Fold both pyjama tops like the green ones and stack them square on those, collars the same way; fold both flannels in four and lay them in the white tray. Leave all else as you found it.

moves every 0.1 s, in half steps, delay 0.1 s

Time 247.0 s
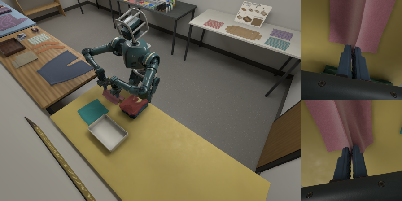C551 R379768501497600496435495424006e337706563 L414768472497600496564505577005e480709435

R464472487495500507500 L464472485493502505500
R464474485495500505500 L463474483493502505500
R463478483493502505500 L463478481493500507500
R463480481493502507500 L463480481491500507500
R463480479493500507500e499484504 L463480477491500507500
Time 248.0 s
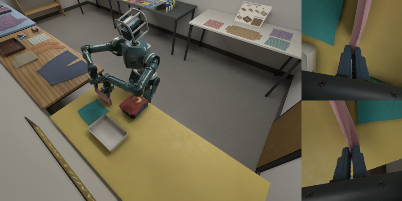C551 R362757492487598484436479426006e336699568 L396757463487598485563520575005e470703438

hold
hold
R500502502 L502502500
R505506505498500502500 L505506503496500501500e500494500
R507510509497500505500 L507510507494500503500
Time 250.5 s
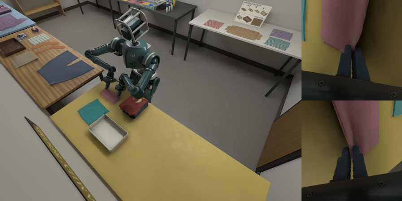C551 R379779512464583458446445436006e337717575 L413779483464583458554555564004e468717441

L507504507
L502502502
hold
hold
R500500500500500500518 L500500500500500500519
hold
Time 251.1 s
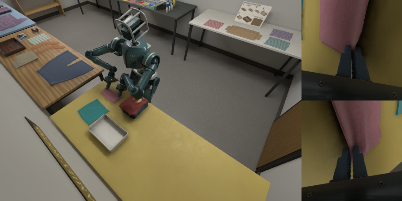C551 R380780513464583458446444437006e337719575 L414780484463583457554556563004e467719442

hold
hold
hold
hold
R505494505505500495500 L505492505505500495500
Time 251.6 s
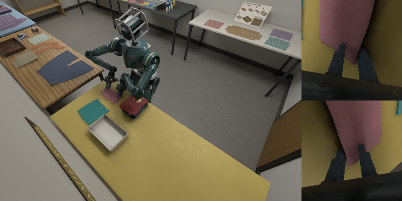C551 R380780513464583458446444437024e337719575 L414780484463583457553556563023e467719442

R510484511511500490500 L507484509511498490500
R507474509514500486500 L507474509516496488503
R503466508518500483505 L507468505522494485506
R497462508520500483500 L502464502524488487500
R489460508520500483506e490450515 L499464496523482489503
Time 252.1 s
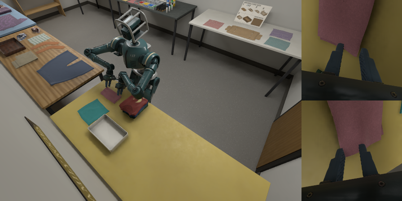C551 R381773515473591468441458431030e336714576 L415774486474591468556541572029e469716441

R481462507518500483500e495458521 L497468494523480489500
R477466507518500485503e495468525 L497472494521480491500
R473472508514500486500e498472529 L497478492517478494500
R464474505511500488504 L499482492514476496504
R454476502511500490500 L501484492512476496500
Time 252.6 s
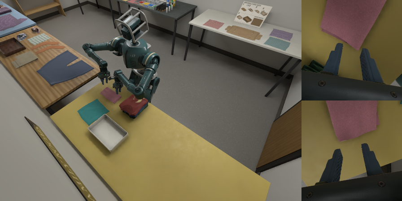C551 R375764517486598483437478426039e334703583 L415766484486597482542522588036e472714439

R445478499511500492503 L501486492512476496500
R439482498511500492500 L501490492512476496500e508494497
R435486497511500490500 L501492492510476497504
R441490498509500493500 L501494492508480497500
R455494498505500495500 L501498494508486497500
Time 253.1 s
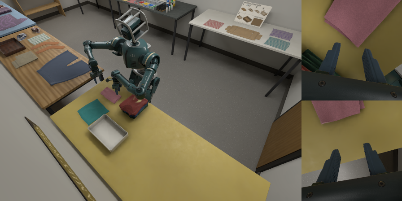C551 R359759517494600493436491424043e334699590 L415762482492599490522512597040e474713438

R476498499 L501500496
R492500499
hold
hold
hold
L494500503500492500500
